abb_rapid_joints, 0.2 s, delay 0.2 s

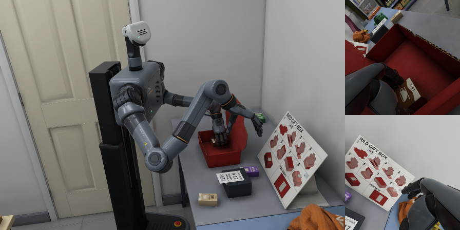R joints 33 40 -9 123 44 -103 27, 562 -217 1146, 0 0 -100, 98 22 0, 96, tips 17 -13 122, 29 106 123, 6 107 125, -18 107 121. L joints -14 39 -12 122 53 -70 -50, 405 253 812, 6 14 -99, -36 93 11, 43, tips 17 -17 124, 26 -77 125, 6 -77 125, -15 -76 121. Torso joints 715. Base. Camera 601 -1352 1770, -25 87 -43, 97 24 -8
T_ROB_R: MoveAbsJ [32.9,40.2,-8.5,123.4,43.8,-103.1,27.4], vmax, fine, tool0;
T_ROB_R: g_MoveTo 96.0;
T_ROB_R: Set_thumb [16.7,-12.5,121.9];
T_ROB_R: Set_index [29.1,106.1,123.3];
T_ROB_R: Set_middle [5.6,106.8,124.6];
T_ROB_R: Set_ring [-18.0,106.8,121.4];
T_ROB_L: MoveAbsJ [-14.1,39.4,-12.2,121.6,52.9,-69.6,-49.7], vmax, fine, tool0;
T_ROB_L: g_MoveTo 43.4;
T_ROB_L: Set_thumb [16.8,-16.6,123.5];
T_ROB_L: Set_index [26.2,-76.5,124.5];
T_ROB_L: Set_middle [5.6,-76.5,124.9];
T_ROB_L: Set_ring [-15.2,-75.9,121.1];
Set_torso [714.9];
Set_base [0.0,0.0,0.0];

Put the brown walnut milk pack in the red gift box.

T_ROB_R: MoveAbsJ [32.8,40.2,-8.5,123.5,43.8,-103.0,27.4], vmax, fine, tool0;
T_ROB_R: Set_thumb [16.9,-11.9,122.2];
T_ROB_R: Set_index [29.5,106.3,123.9];
T_ROB_R: Set_middle [5.6,106.7,124.6];
T_ROB_R: Set_ring [-18.0,106.3,121.5];
T_ROB_L: MoveAbsJ [-13.8,39.5,-12.3,122.6,52.6,-70.2,-48.7], vmax, fine, tool0;
T_ROB_L: g_MoveTo 48.3;
T_ROB_L: Set_thumb [16.8,-13.5,123.7];
T_ROB_L: Set_index [26.3,-79.4,124.6];
T_ROB_L: Set_middle [5.6,-79.7,124.9];
T_ROB_L: Set_ring [-15.2,-78.9,121.2];
